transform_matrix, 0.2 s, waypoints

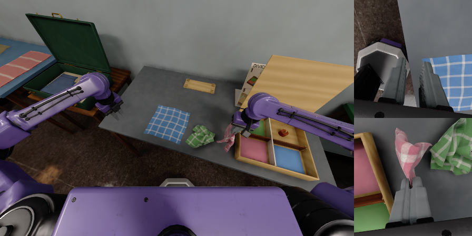R 386 -286 176, 2 7 -100, 30 95 7, 3. L 460 300 202, 0 0 -100, 81 -59 0, 22. Base. Head 0 57. Camera 120 0 710, 54 0 -84, 0 -100 0
right matrix: -0.953 0.303 0.017 0.386 0.304 0.950 0.071 -0.286 0.005 0.073 -0.997 0.176; gripper: 0.003
left matrix: 0.590 0.807 0.004 0.460 0.807 -0.590 0.000 0.300 0.003 0.003 -1.000 0.202; gripper: 0.022
base: 0.000 0.000 0.000
head: -0.001 1.001

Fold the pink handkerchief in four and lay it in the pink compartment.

right matrix: -0.954 0.300 0.018 0.386 0.301 0.951 0.074 -0.296 0.005 0.076 -0.997 0.170; gripper: 0.004
left matrix: 0.590 0.808 0.004 0.461 0.808 -0.590 -0.004 0.299 0.000 0.006 -1.000 0.202
head: -0.002 0.985
